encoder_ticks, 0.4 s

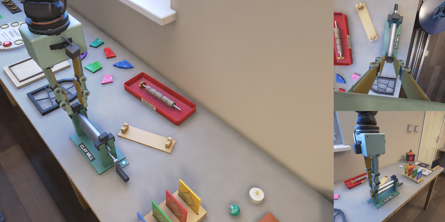R joints -44 43 108 0 29 -46, 567 516 140, 0 0 -100, -100 0 0, 34. Torso joints 155. Camera 390 -100 702, 45 53 -72, 76 -64 0
1549,2538,3275,2047,2380,1522,34,155

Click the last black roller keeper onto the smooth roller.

1549,2533,3274,2046,2385,1522,44,155
